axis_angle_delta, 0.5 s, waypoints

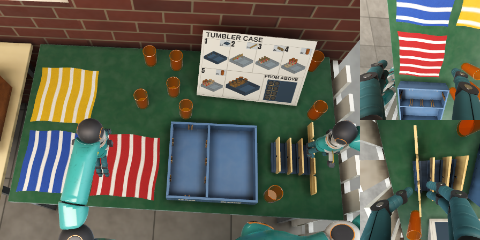R 373 -340 131, -1 0 -100, 30 95 0, 27, tips 0 -23 146, 12 21 147, -12 21 147. L 527 402 228, 0 1 -100, 96 -28 0, 126, tips 0 75 145, 12 -74 147, -12 -74 147. Base. Camera 151 222 1461, 33 -7 -94, -23 -97 -1

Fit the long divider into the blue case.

right position: 0.0 -0.1 -0.7; gripper: 2.0; thumb: 0.0 0.3 0.0; index: 0.0 -0.2 0.0; middle: 0.0 -0.2 0.0
left position: 0.0 0.0 0.0
base: 0.0 0.0 0.0
